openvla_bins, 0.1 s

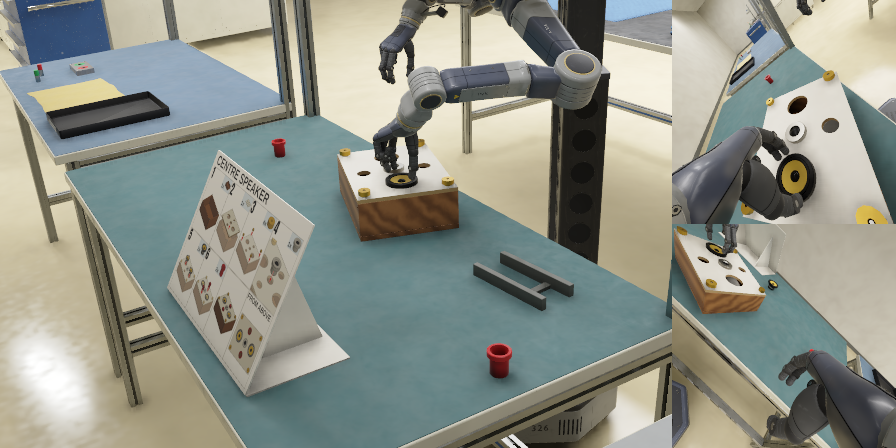R 177 -410 2285, 8 90 43, -79 32 -52, 50, tips 14 14 124, 23 79 125, 6 80 125, -10 40 66, -22 39 59. L 142 -120 1802, 8 90 43, 57 31 -76, 56, tips 15 -11 125, 24 -82 125, 6 -82 125, -10 -40 66, -21 -39 60. Base. Camera 1630, -8 -90 -43

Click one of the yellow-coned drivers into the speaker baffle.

128 128 128 128 128 128 134 128 128 128 128 128 128 128 128 128 128 128 128 128 128 128 128 128 128 128 128 128 142 128 128 128 128 131 128 128 132 128 128 128 128 128 128 128 128 128 128
